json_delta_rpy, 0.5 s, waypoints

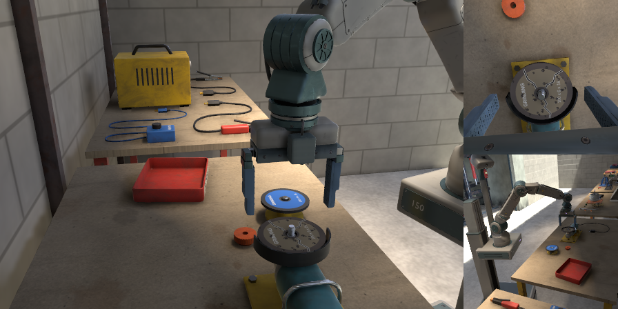R 618 57 149, 0 0 -100, -96 28 0, 110. Camera 918 487 424, -40 -84 -36, -90 43 -1

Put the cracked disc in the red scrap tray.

{"arm": {"position": {"x": 0.3, "y": -0.3, "z": -41.1}, "rotation": {"roll": 0.2, "pitch": 0.0, "yaw": 0.0}}}
